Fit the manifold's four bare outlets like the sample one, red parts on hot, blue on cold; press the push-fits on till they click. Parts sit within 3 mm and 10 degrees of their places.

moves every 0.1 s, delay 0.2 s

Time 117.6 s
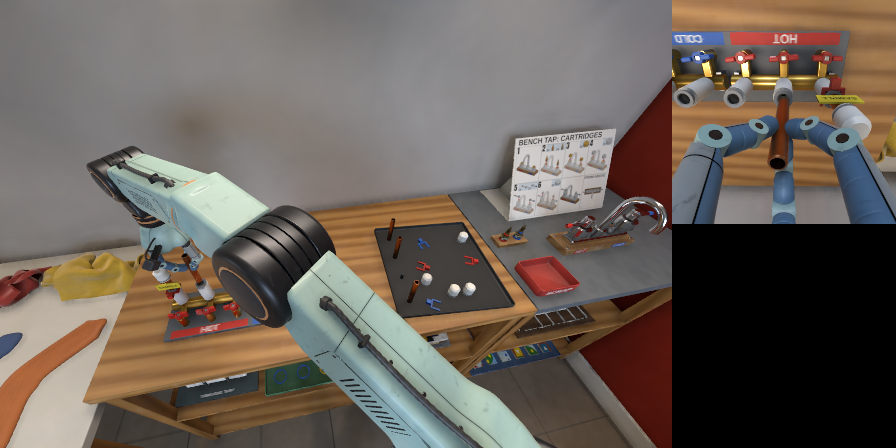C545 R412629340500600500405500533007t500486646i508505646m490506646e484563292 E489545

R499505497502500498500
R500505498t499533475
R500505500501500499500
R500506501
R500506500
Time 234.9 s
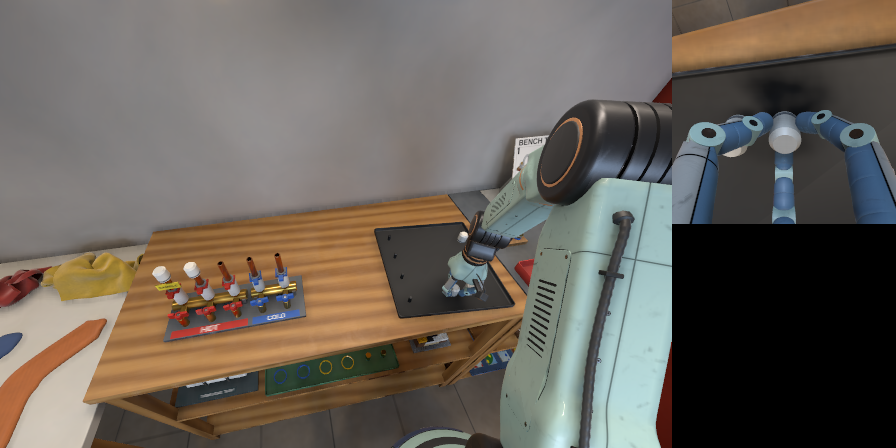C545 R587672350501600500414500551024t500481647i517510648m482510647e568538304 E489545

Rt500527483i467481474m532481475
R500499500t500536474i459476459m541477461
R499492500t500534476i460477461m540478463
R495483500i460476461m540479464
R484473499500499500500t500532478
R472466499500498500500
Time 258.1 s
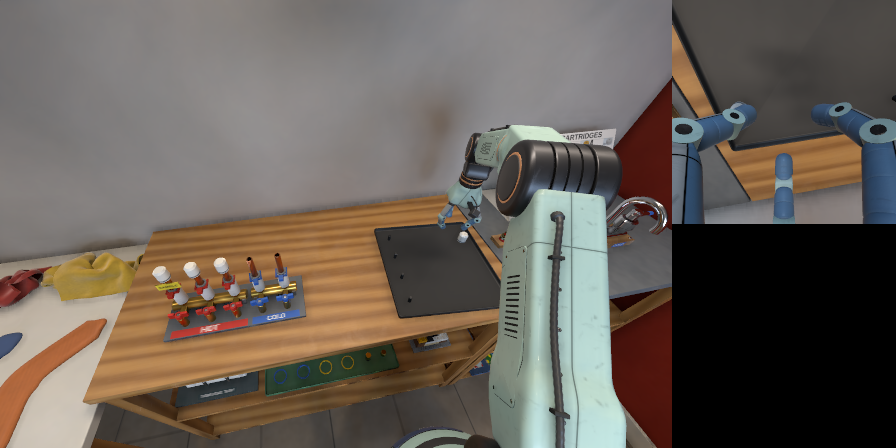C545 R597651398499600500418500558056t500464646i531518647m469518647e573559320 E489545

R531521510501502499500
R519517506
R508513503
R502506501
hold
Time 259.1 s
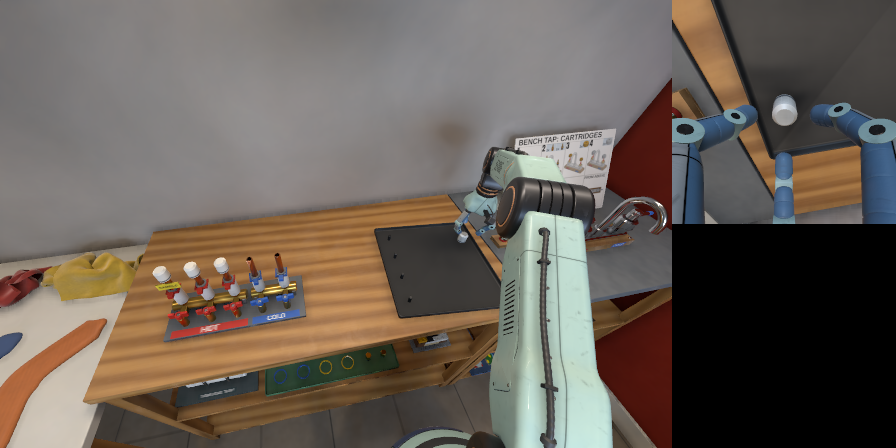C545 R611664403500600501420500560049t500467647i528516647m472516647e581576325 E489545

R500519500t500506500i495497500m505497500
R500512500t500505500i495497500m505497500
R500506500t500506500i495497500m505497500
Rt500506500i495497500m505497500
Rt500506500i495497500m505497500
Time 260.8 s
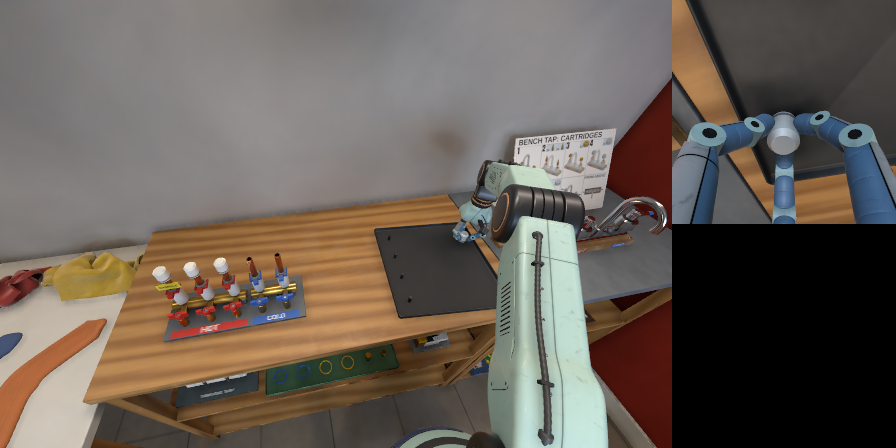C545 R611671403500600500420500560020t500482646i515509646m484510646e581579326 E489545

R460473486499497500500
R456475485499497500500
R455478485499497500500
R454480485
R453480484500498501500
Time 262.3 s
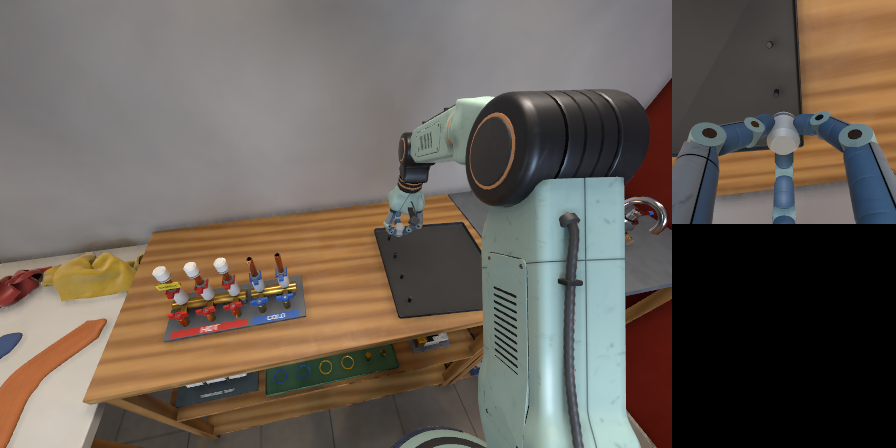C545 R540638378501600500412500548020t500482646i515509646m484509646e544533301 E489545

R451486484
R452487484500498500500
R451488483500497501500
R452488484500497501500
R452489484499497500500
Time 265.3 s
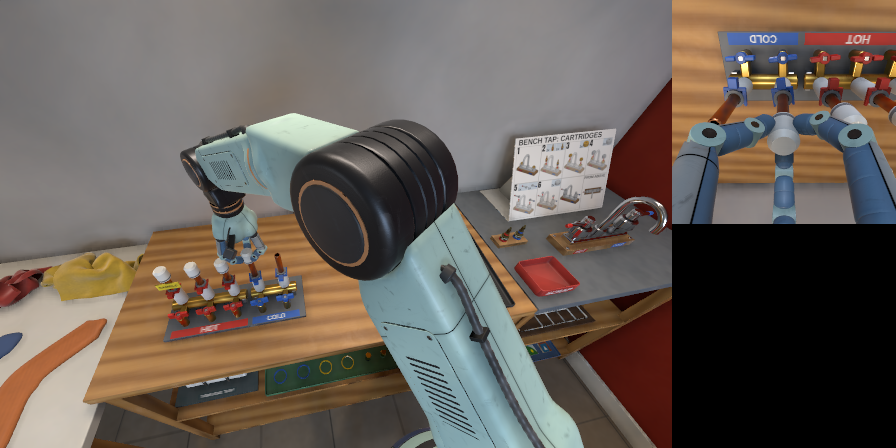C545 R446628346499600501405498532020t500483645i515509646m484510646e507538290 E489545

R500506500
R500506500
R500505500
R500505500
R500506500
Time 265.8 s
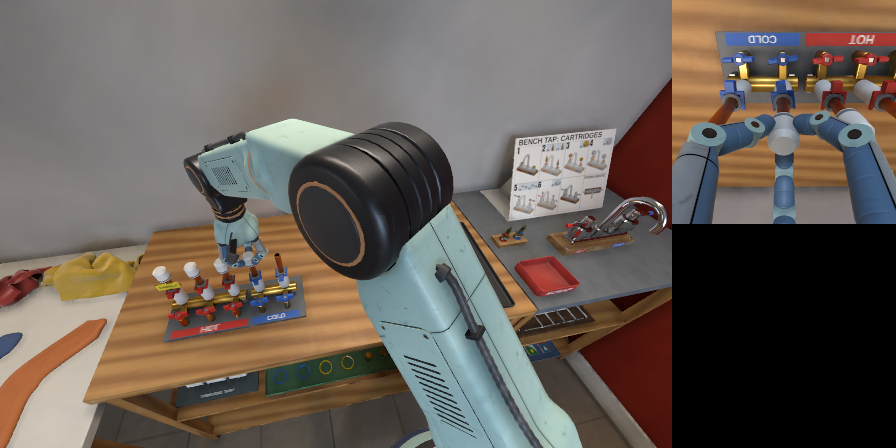C545 R446631346499600501405498532020t500483645i515509646m484510646e507539290 E489545

R500506500
R500507500
R500509500
R500510500500500499500
R500512500
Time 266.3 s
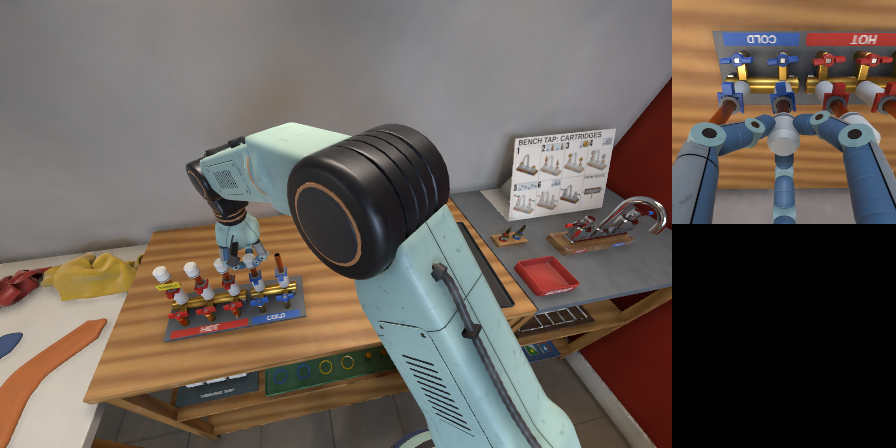C545 R445633346498600502405498532019t500483645i515509645m484510646e506539291 E489545

R499501501500500500500
hold
hold
R500501500
hold
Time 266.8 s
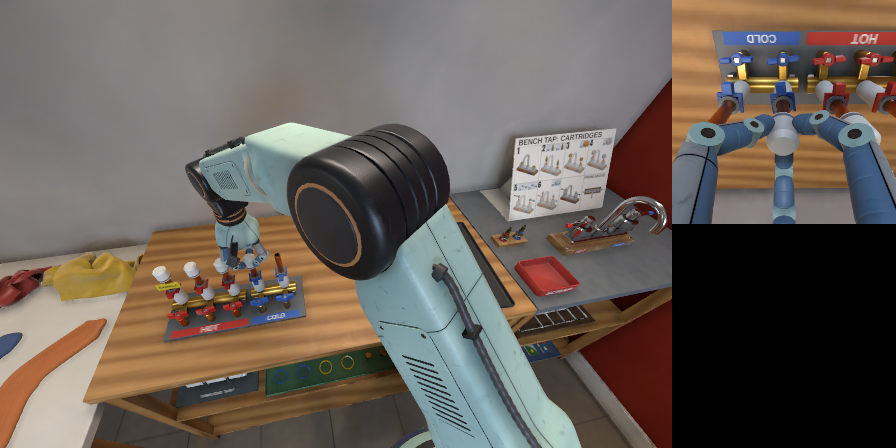C545 R446633346498600502405498532019t500482645i515508645m484509646e506539290 E489545

hold
R500499500499500499500
R500496500
R500496500500500500500
hold
hold
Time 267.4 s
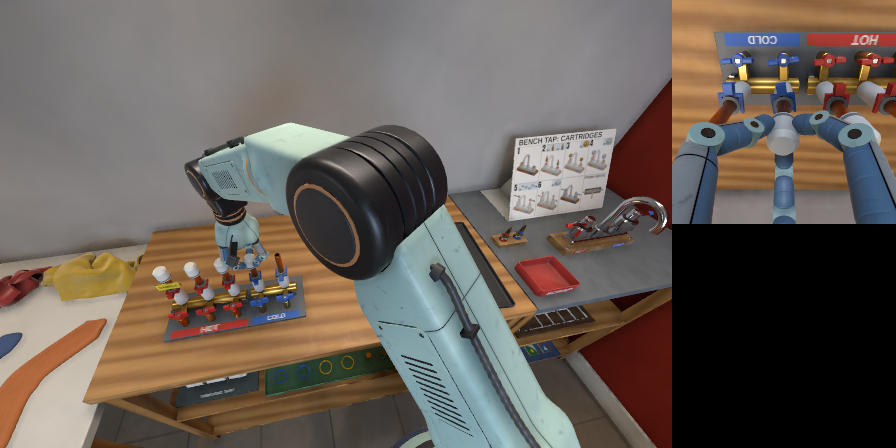C545 R446633346499600501405499532019t500482645i515508645m484509646e506539290 E489545

R500497500t500515493i482490489m519489489
R500498500t500499500i499500500m501500500
Rt500498500i502501500m498501500
R500498500t500496500i503502500m497502500
R500493500t500490500i509505500m491505500
R501487500t500486500i513508500m488507500
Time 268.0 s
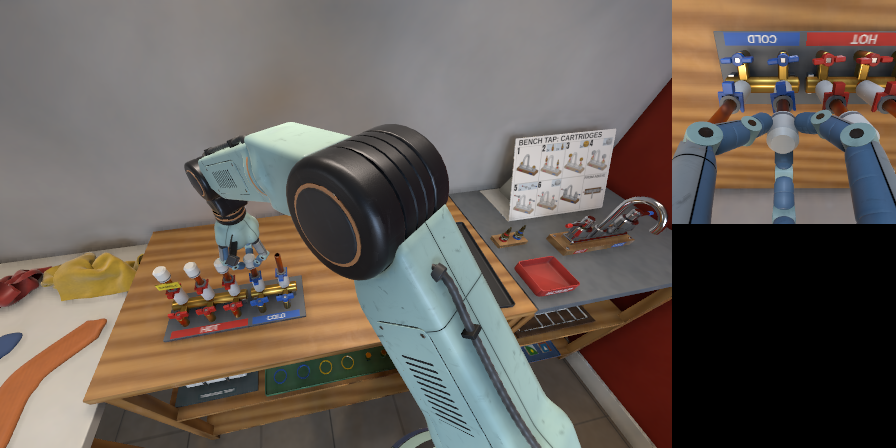C545 R446632346499600502405498533025t500479646i518510646m482510646e506539290 E489545

R505480499t500490500i510506500m491505500
R511475499t500496500i505503500
R525476498
R538479498
R546482497
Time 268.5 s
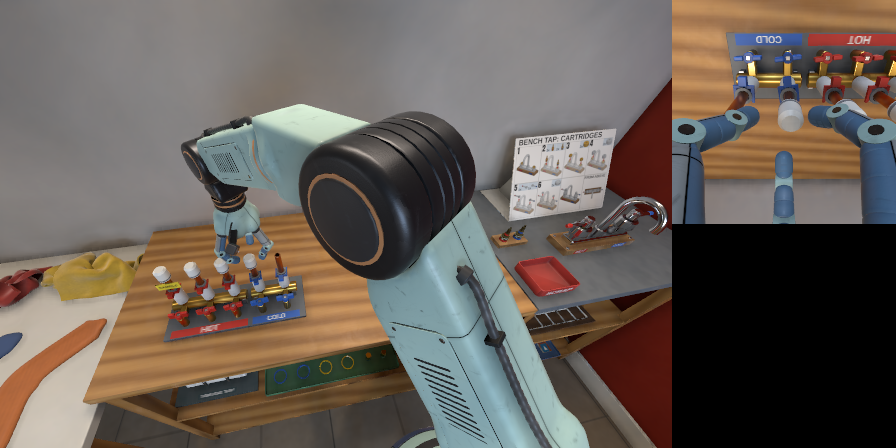C545 R451621346499600502405498532050t500467646i529516646m472516646e512534287 E489545

R548485497
R550486497499500499500
R551487497
R551489497
R551489497
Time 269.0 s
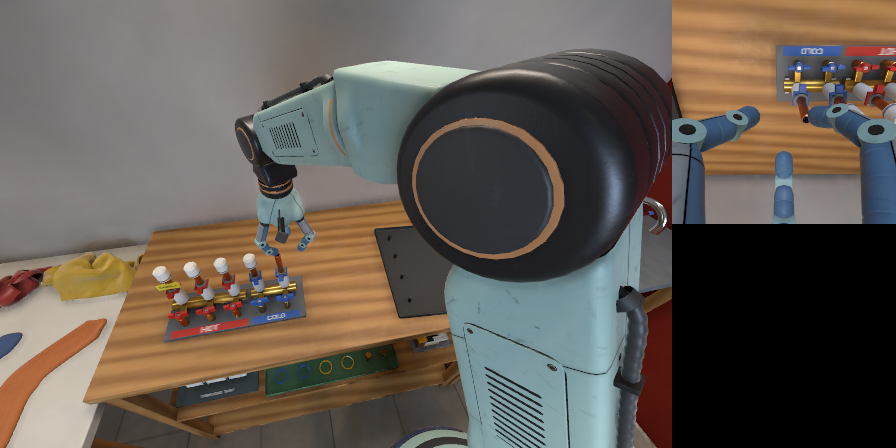C545 R475614344499600501405498532050t500467646i529516646m471516646e525524280 E489545

R551490497
R550491497499501499500
R550492497
R551493497
R551495497
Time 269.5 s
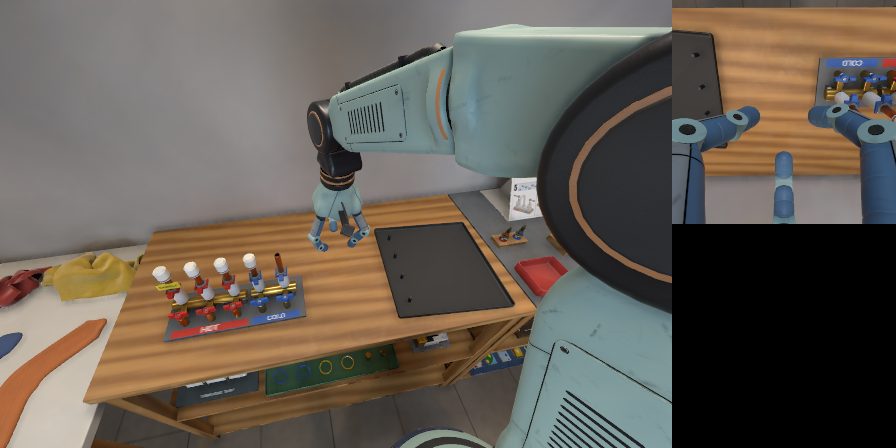C545 R505608343499600501406499533050t500467646i529516646m471516646e541516268 E489545

R550496497
R544499497
R535503498
R523506499
R512507500
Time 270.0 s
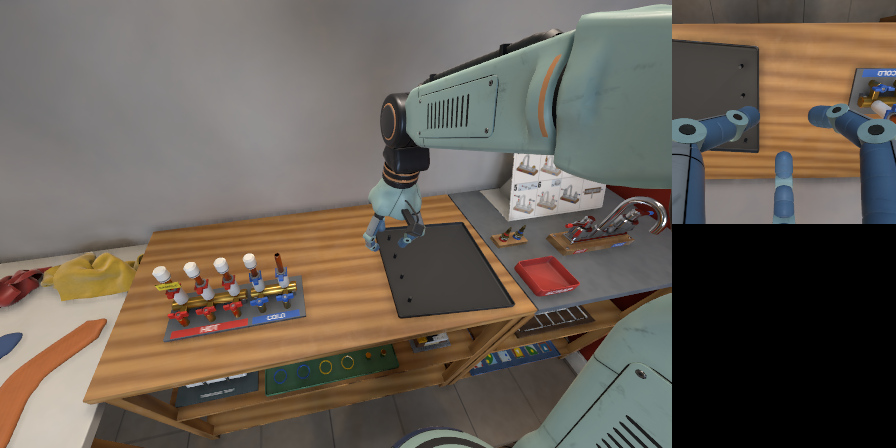C545 R530607341499600501406499533050t500467646i529516646m471516646e547514261 E489545

R505504500
hold
hold
hold
E505500
E520500
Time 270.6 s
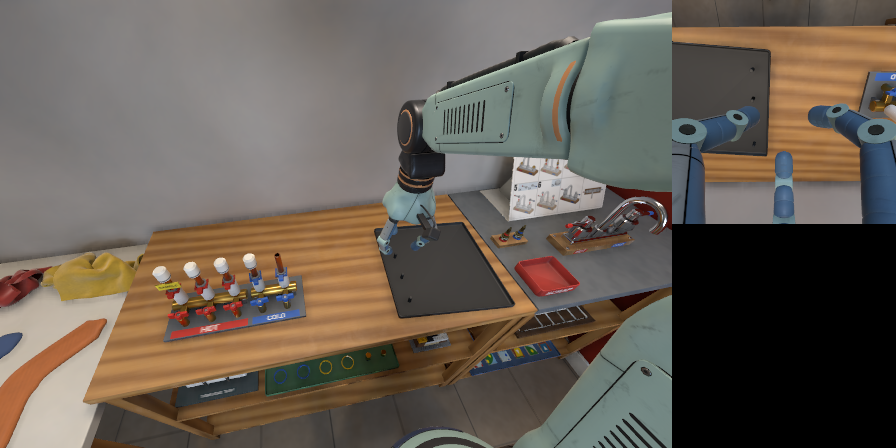C545 R533609341500600501406500533050t500467646i529516646m471516646e547514261 E489545

E543500
E570500
E598500
E622500
E642500
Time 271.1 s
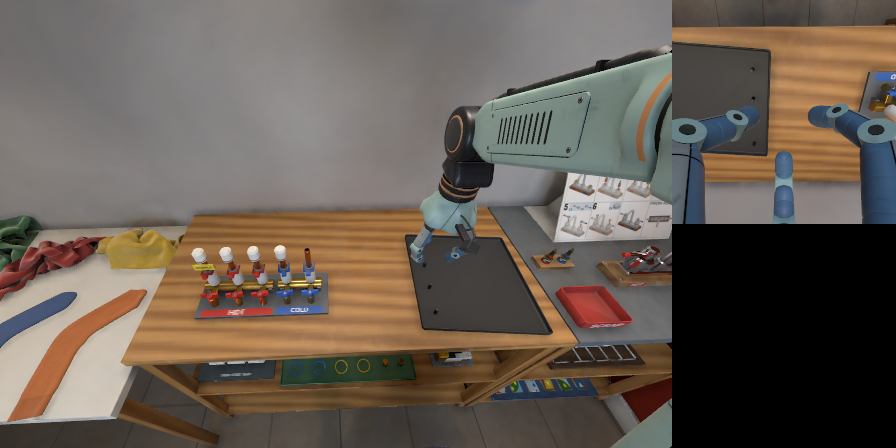C545 R561609329500600501417500556050t500467646i529516646m471516646e554514248 E504545

E658500
E668500
E673500
E672500
E666500
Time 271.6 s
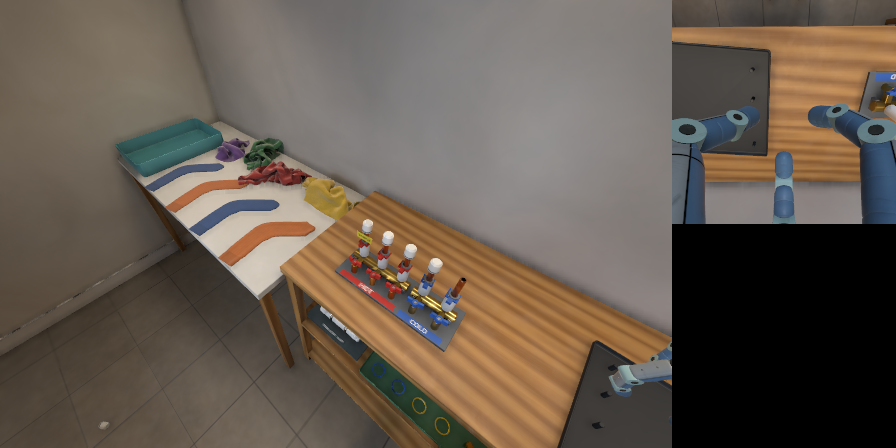C545 R615609250500600500487500599050t500467646i529516646m471516646e550514201 E553545

E654500
E638500
E616500
E591500
E563500
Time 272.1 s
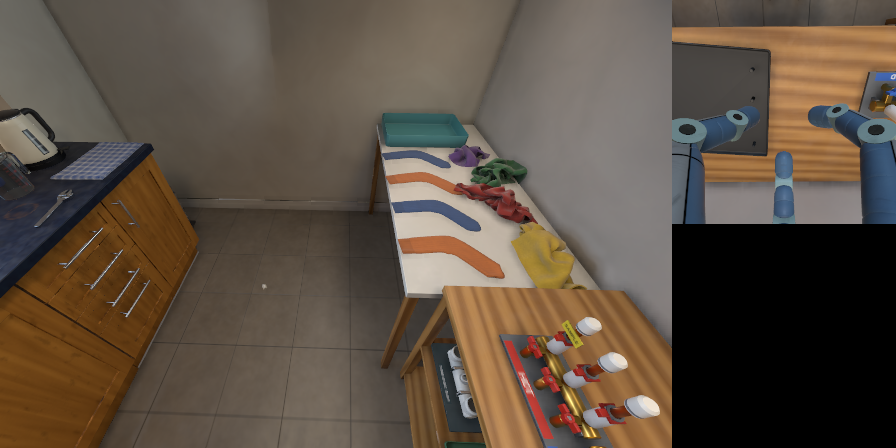C545 R594609159501600500563500577050t500467646i529516646m471516646e514514173 E599545

hold
hold
hold
hold
hold
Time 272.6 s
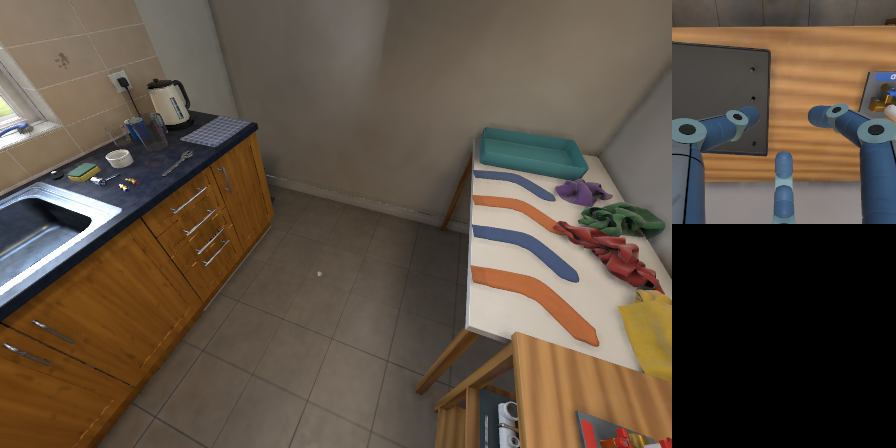C545 R577609140501600500579500562050t500467646i529516646m471516646e502514171 E612545

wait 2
E498500
E486500
E464500
E438500
E411500
E386500
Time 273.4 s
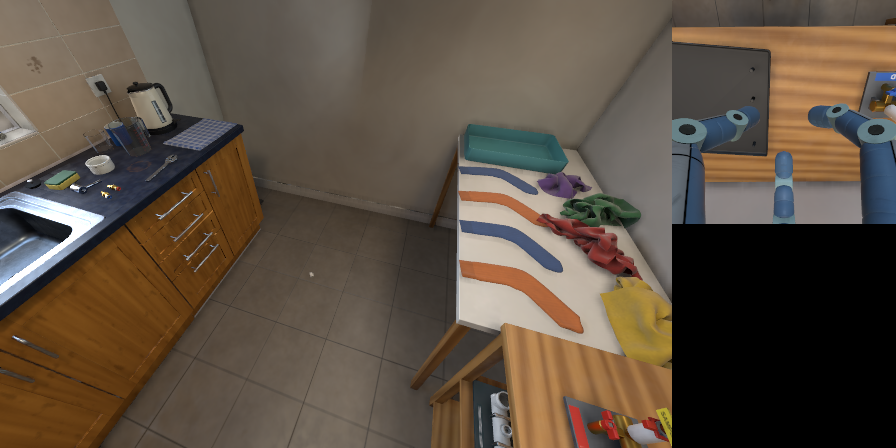C545 R587609150501600500570500571050t500467646i529516646m471516646e509514171 E605545

E364500
E347500
E336500
E329500
E327500
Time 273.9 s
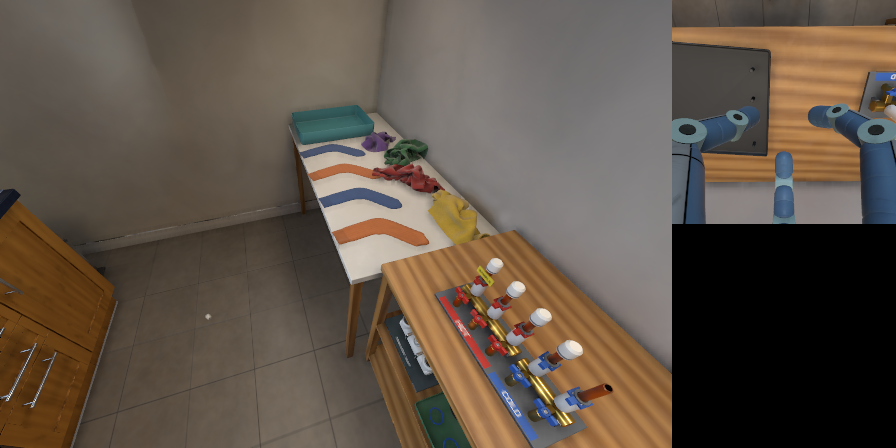C545 R617609228500600500505500600050t500467646i529516646m471516646e545514192 E563545

E332500
E341500
E357500
E378500
E402500
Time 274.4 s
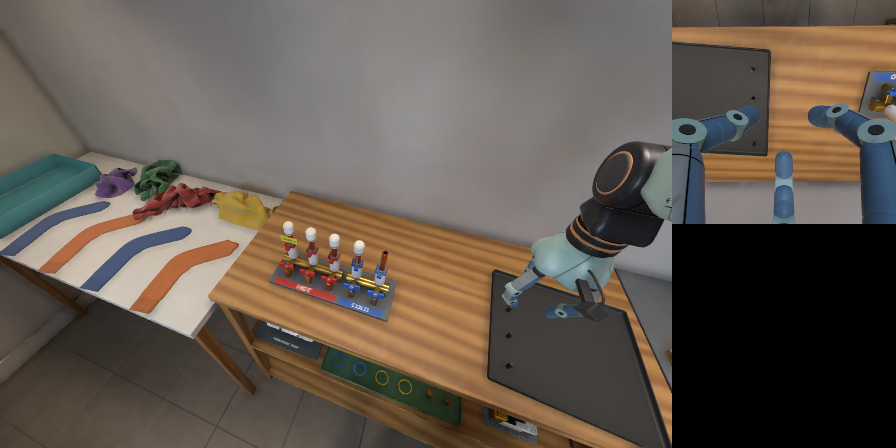C545 R573609320500600501425500566050t500467646i529516646m471516646e556514241 E512545

E429500
E458500
hold
hold
hold
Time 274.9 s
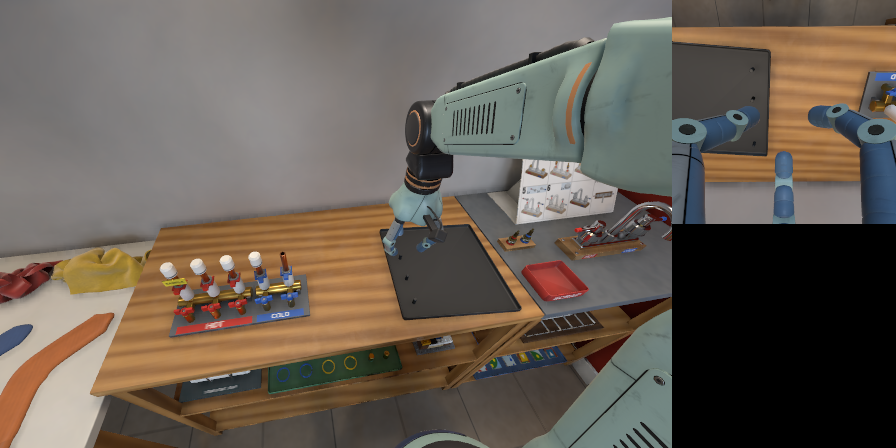C545 R534609341500600501406500534050t500467646i529516646m471516646e548514261 E490545

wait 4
B499501502
B498504505
B497508508
B496512512
B494515516
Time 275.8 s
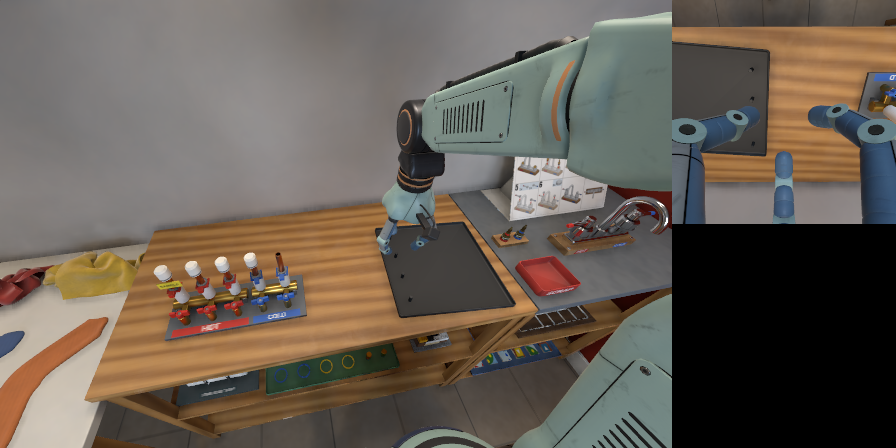C545 R533609341500600500406500533050t500467646i529516646m471516646e546514261 E489545

B492518520
B491521523
B490524526
B489526529
B488529531
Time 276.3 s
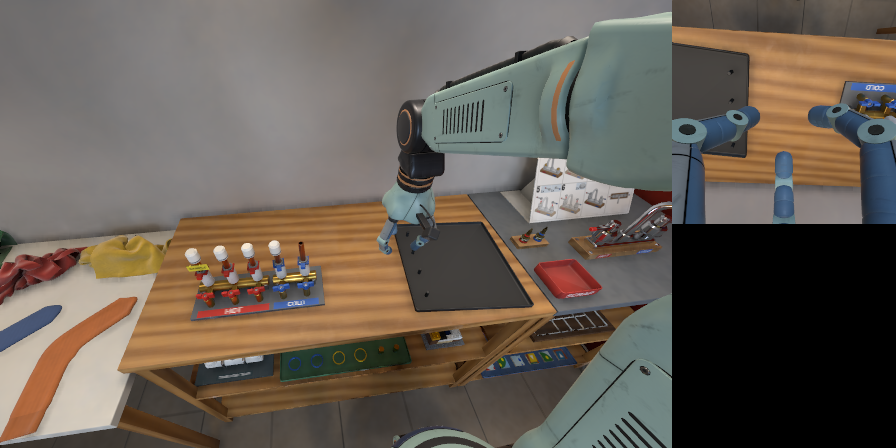C545 R533609341500600500406500533050t500467646i529516646m471516646e546514260 E489545

B487531534
B486532536
B485534538
B484536539
B484537540
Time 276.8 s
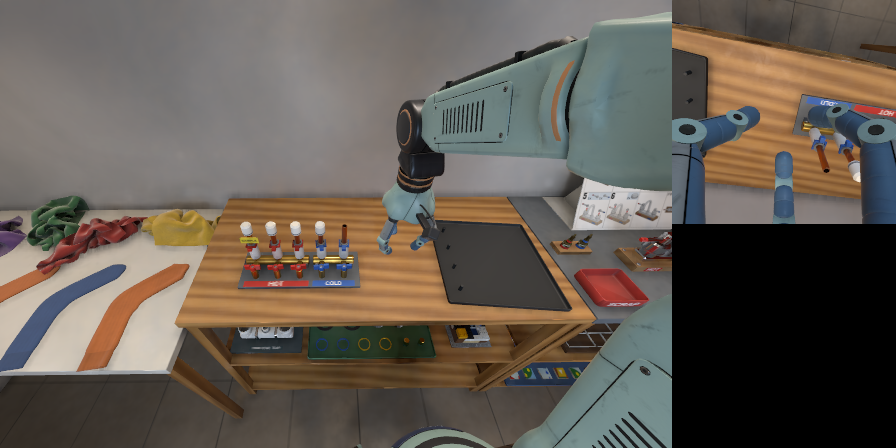C545 R533609341500600500406500533050t500467646i529516646m471516646e545514260 E489545

B484538542
B484538543
R500500500 B483538542
B483539542
B483538541
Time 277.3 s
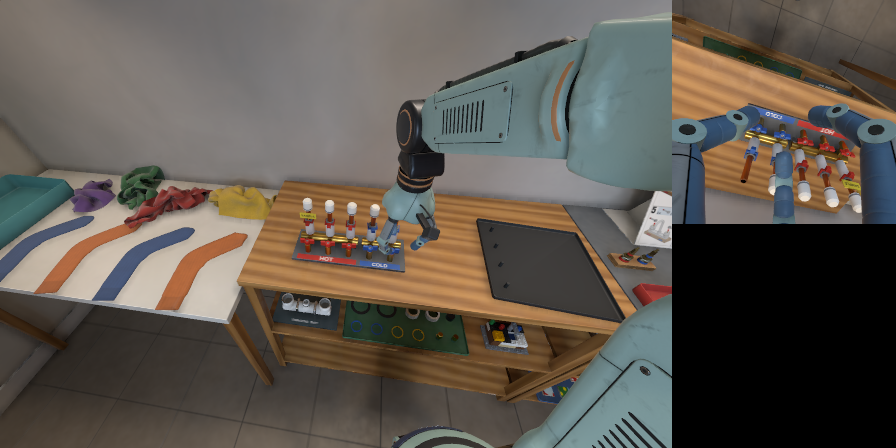C545 R533609341500600500406500533050t500467646i529516646m471516646e545514260 E489545

B484538542
B484536541
B485535539
B486533536
B486532535
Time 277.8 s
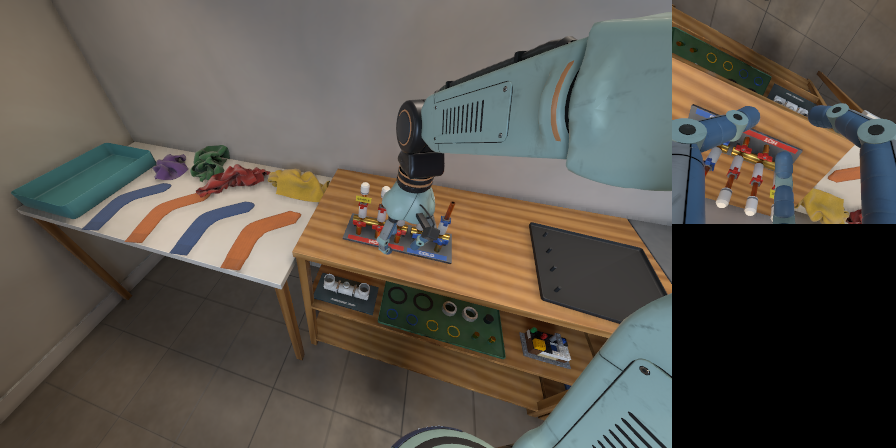C545 R533609341500600501406500533050t500467646i529516646m471516646e546514260 E489545

B487529532
B489526529
B490524526
B491522524
B492519521
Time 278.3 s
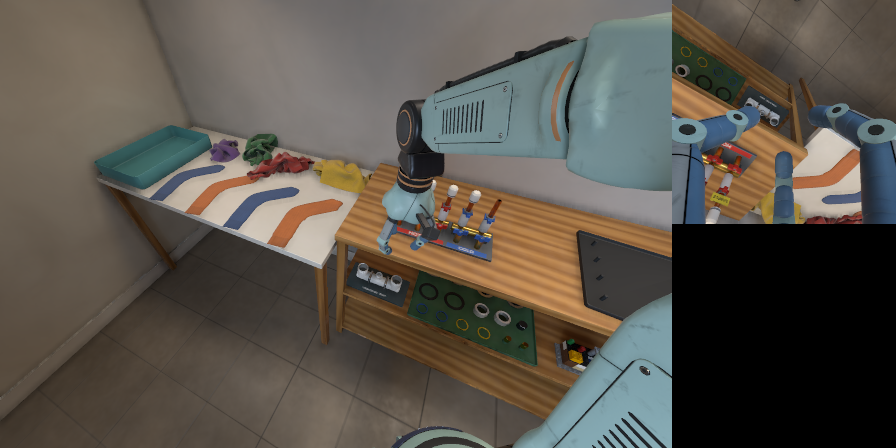C545 R533608341500600501406500533050t500467646i529516646m471516646e548514261 E489545

B494516517
B495512513
B496509510
B498505506
hold
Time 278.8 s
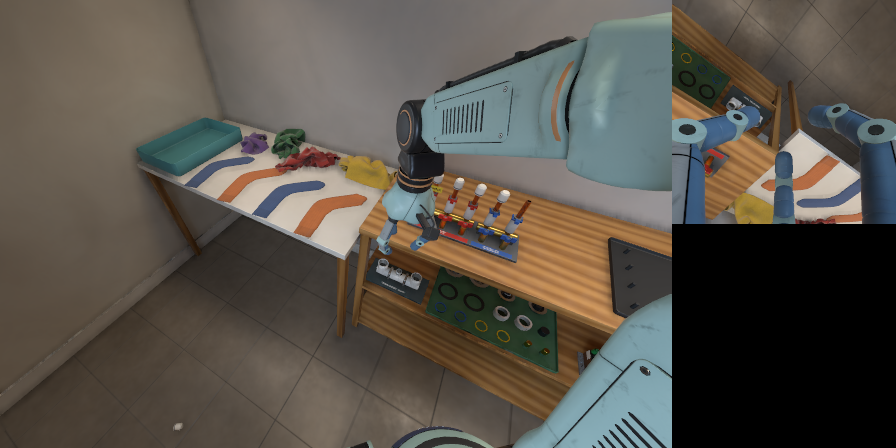C545 R533609341500600501406500533050t500467646i529516646m471516646e547514261 E489545

B502502502
B504505506
B507508511
B511511515
B514514519
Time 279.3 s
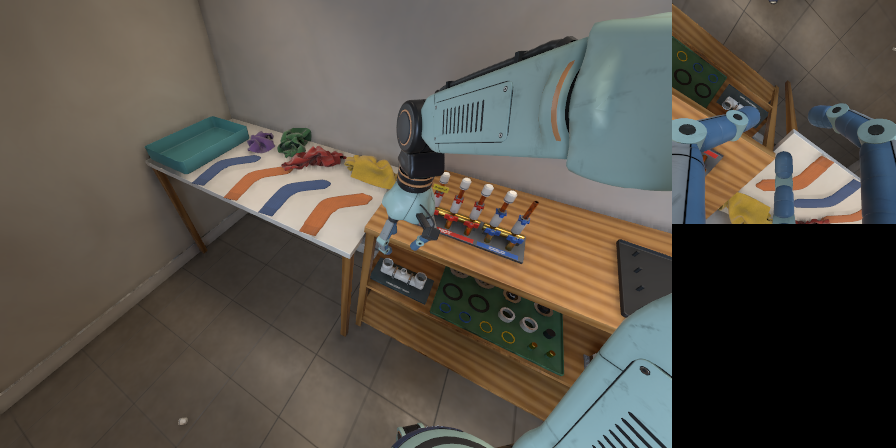C545 R533609341500600501406500533050t500467646i529516646m471516646e546514262 E489545

B517517523
B520520527
B522523530
B525525534
B526527537
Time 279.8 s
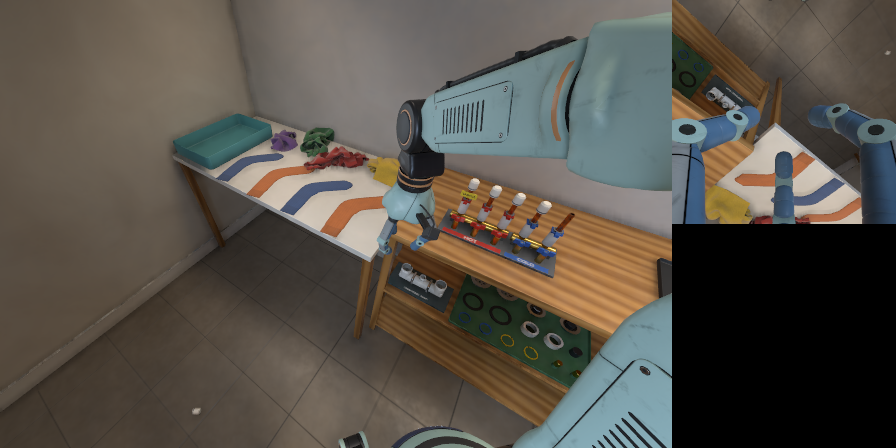C545 R533609341500600501406500533050t500467646i529516646m471516646e545514262 E489545

B528530540
B530532543
B533534545
B535536549
B536538551
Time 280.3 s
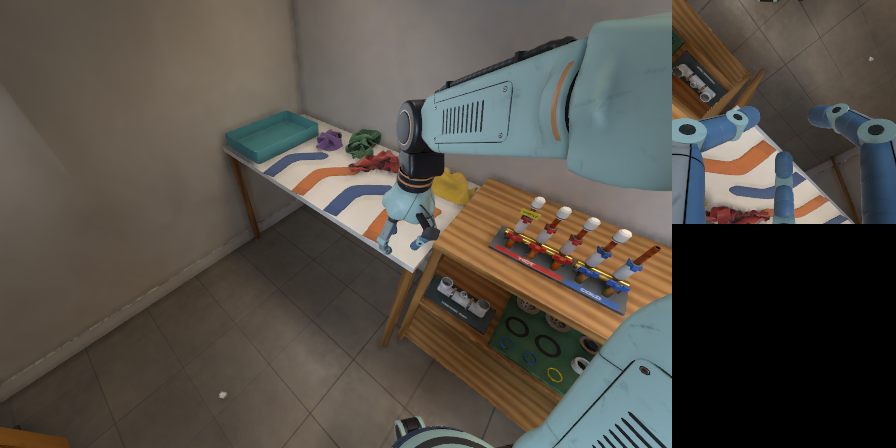C545 R533609341500600501406500533050t500467646i529516646m471516646e545514263 E489545

B537539552
B537540552
B537540553
B538541555
B539541555
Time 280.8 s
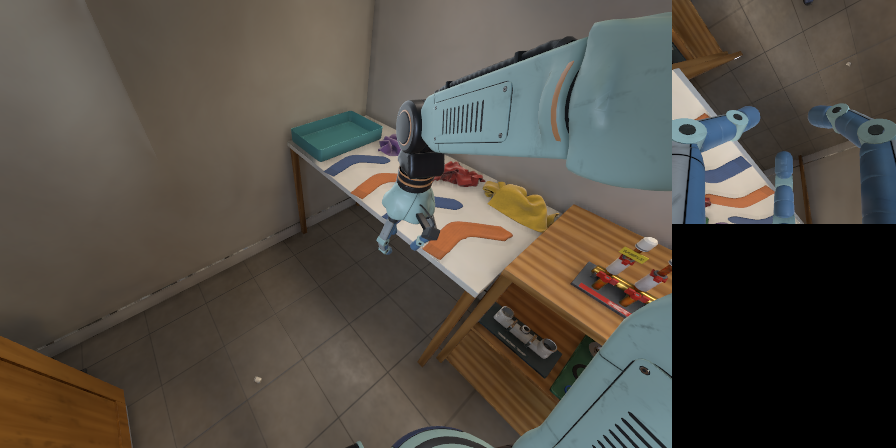C545 R533609341500600500406500533050t500467646i529516646m471516646e544514263 E489545

B540542556
B539542555
B537540553
B537540554
B536538551
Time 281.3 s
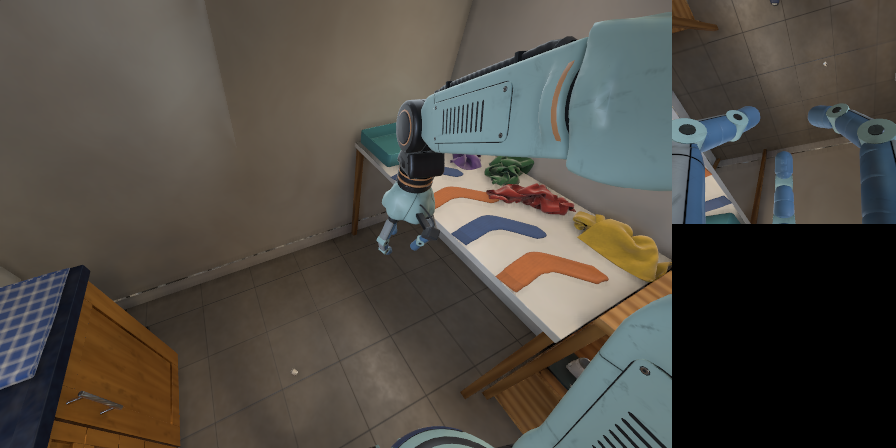C545 R533609341500600500406500533050t500467646i529516646m471516646e545514262 E489545

B536538550
B535537548
B533535546
B530531542
B528529541
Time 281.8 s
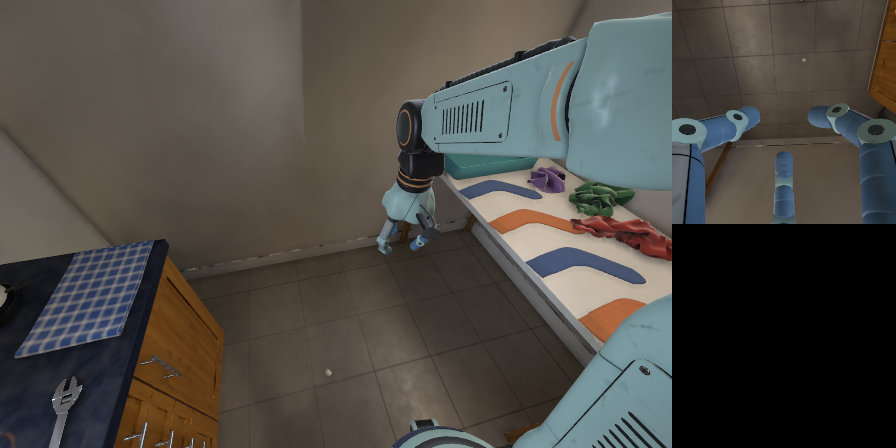C545 R533609341500600500406500533050t500467646i529516646m471516646e546514262 E489545

B526527537
B524525533
B522522529
B519519526
B516516522
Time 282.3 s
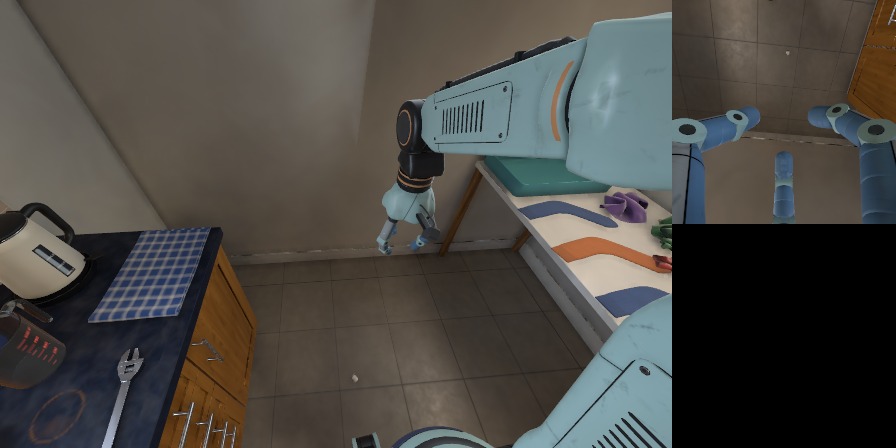C545 R533609341500600500406500533050t500467646i529516646m471516646e546514262 E489545

B513513518
B510510514
B507507510
B504503505
hold
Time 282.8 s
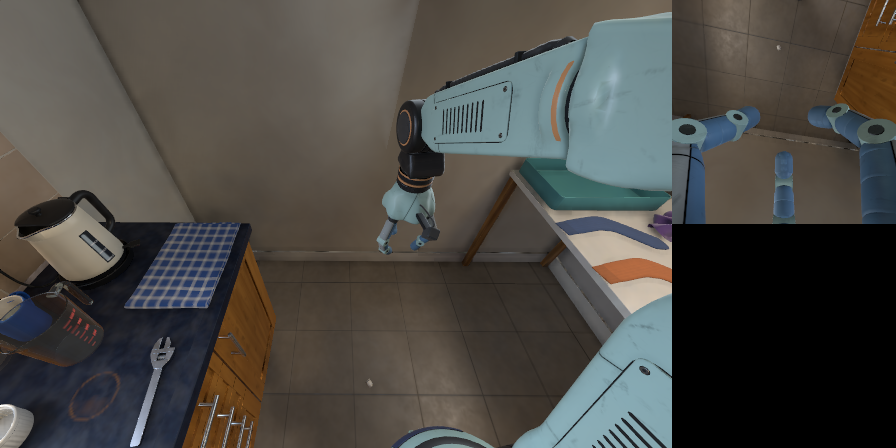C545 R533609341500600500406500533050t500467646i529516646m471516646e547514261 E489545

hold
hold
hold
hold
hold
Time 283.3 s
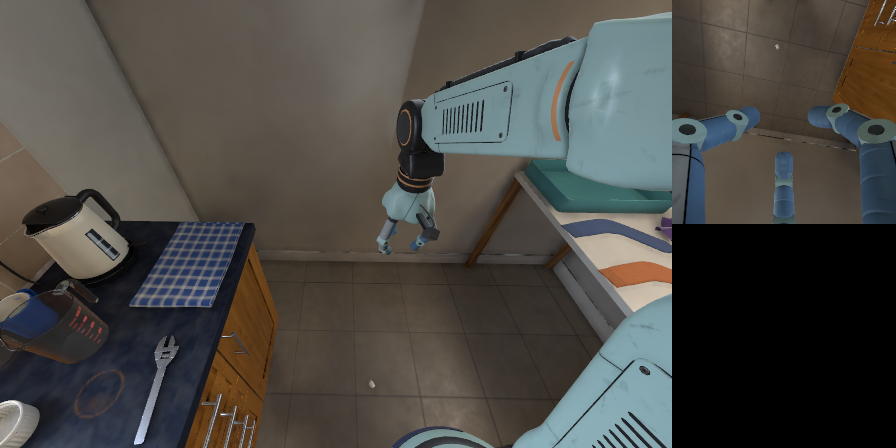C545 R533609341500600501406500533050t500467646i529516646m471516646e547514261 E489545

hold
R500501500
R500504499e500504500
R500509499e500509500
R500514498e500515500
R500516499500500500500e500520499
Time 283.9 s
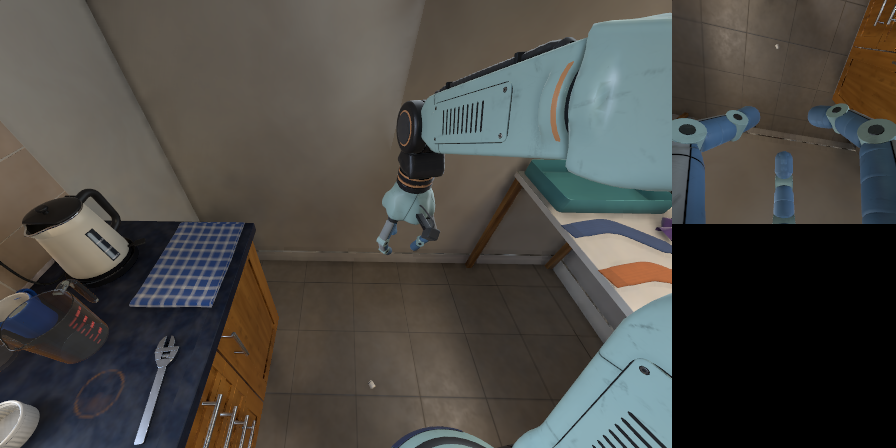C545 R533609340500600500406500533050t500467646i529516646m471516646e547515261 E489545

R500519500e500524499
R500522500e500525499
R500525500e500524500
R500523501e500523500
R500520501e500522500
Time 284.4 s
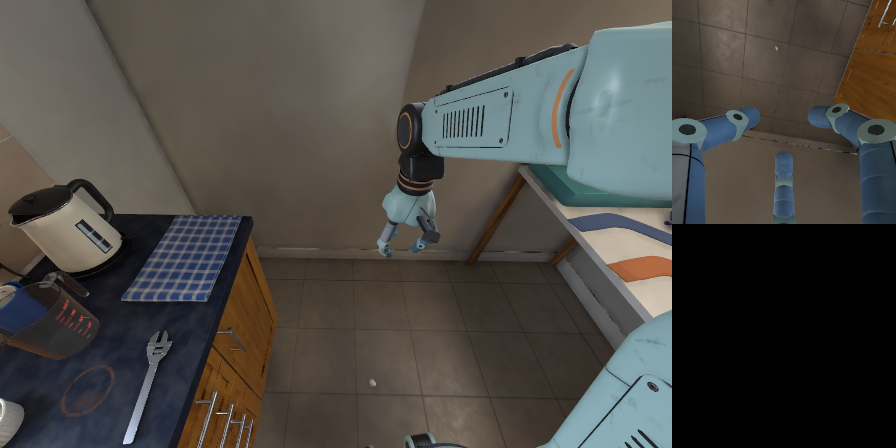C545 R533610340500600500406500533050t500467646i529516646m471516646e547516260 E489545

R500519501e500521499
R500520500e500521500
R500519500e500520499
R500518501e500519500
R500519501e500519500
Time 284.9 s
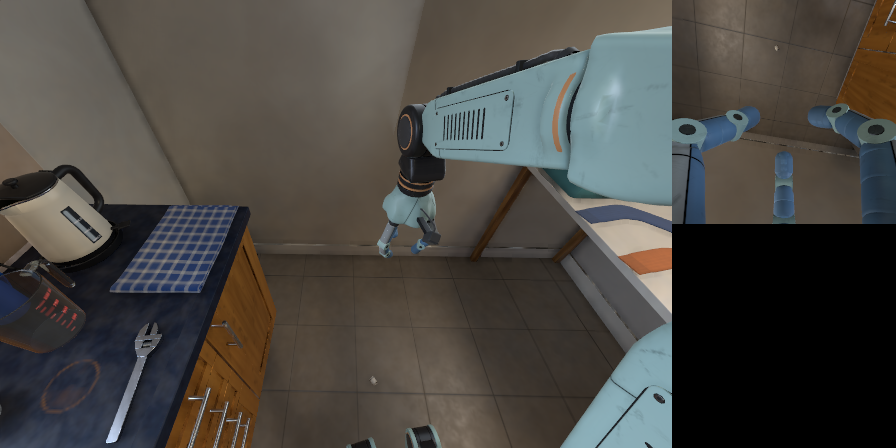C545 R533610339500600500406500533050t500467646i529516646m471516646e548517260 E489545

R500519500e500519500
R500520500e500519500
R500521500e500520501
R500521501e500520501
R500521501e500520501
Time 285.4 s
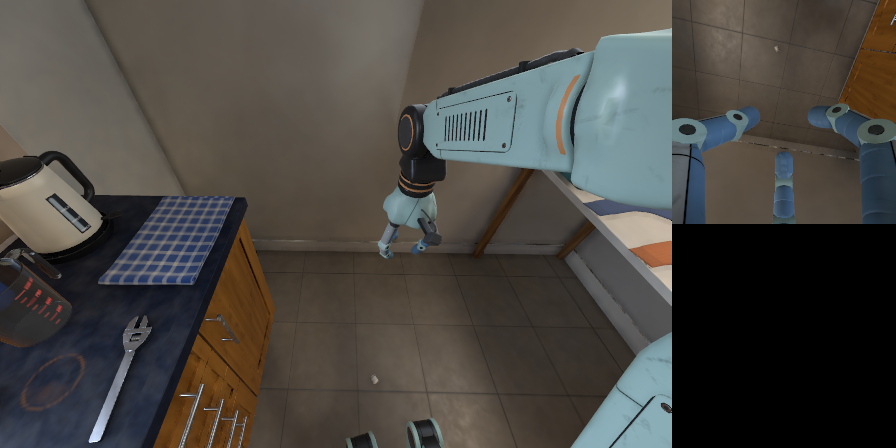C545 R533610339500600500406500533050t500467646i529516646m471516646e548517259 E489545

R500521501e500520500
R500522500e500521500
R500520500e500521500
R500520501e500521500
R500521501e500521500
